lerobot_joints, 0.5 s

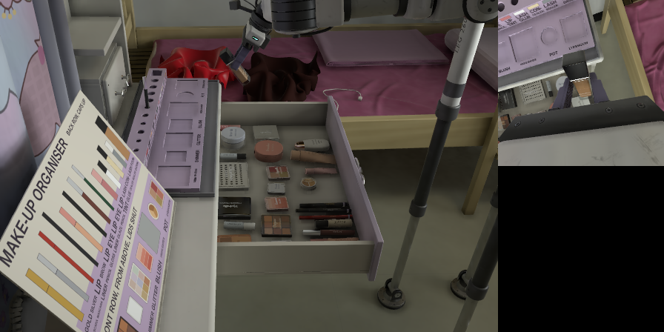R joints 0 86 103 104 127 81 82, 647 -408 215, 49 -11 -87, -23 -97 -1, 32. Torso joints 665. Base. Camera 884 899 804, -17 -80 -58, -98 20 2
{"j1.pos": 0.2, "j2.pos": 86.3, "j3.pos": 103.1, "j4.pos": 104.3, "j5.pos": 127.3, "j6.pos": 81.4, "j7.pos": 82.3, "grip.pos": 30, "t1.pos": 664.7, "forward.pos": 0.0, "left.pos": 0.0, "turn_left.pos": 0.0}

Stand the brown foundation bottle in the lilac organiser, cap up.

{"j1.pos": 8.6, "j2.pos": 91.5, "j3.pos": 115.0, "j4.pos": 87.8, "j5.pos": 155.6, "j6.pos": 75.8, "j7.pos": 69.1, "grip.pos": 25, "t1.pos": 665.9, "forward.pos": 0.0, "left.pos": 0.0, "turn_left.pos": 0.0}
